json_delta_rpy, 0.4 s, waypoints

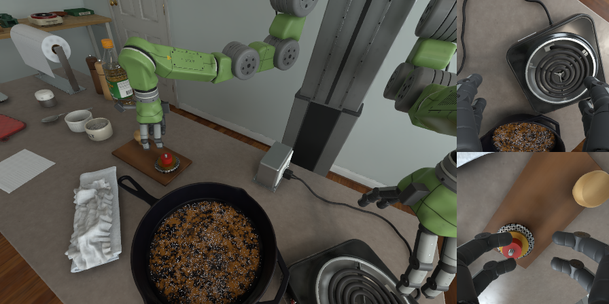R 528 -398 85, 0 0 -100, -77 -64 0, 45, tips 19 -30 130, 18 30 131, -18 30 130, -18 -29 131. L 569 215 190, 0 0 -100, 89 46 0, 126, tips 18 74 147, 18 -74 147, -18 -74 147, -18 74 147. Base. Camera 871 50 523, -66 -36 -67, -52 85 6

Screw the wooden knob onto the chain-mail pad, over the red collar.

{"right": {"position": {"x": -24.3, "y": -107.7, "z": 0.5}, "rotation": {"roll": 0.1, "pitch": 0.1, "yaw": 22.8}, "thumb": {"thumb_x": 0.0, "thumb_y": 0.1, "thumb_z": 0.0}, "index": {"index_x": 0.0, "index_y": 0.1, "index_z": -0.1}, "middle": {"middle_x": 0.0, "middle_y": 0.1, "middle_z": -0.1}, "ring": {"ring_x": 0.0, "ring_y": -0.1, "ring_z": -0.1}}, "left": {"position": {"x": 0.2, "y": -1.1, "z": 0.2}, "rotation": {"roll": 0.1, "pitch": 0.0, "yaw": 0.0}}, "base": {"forward": 0.1, "left": -0.1, "turn_left": 0.0}}
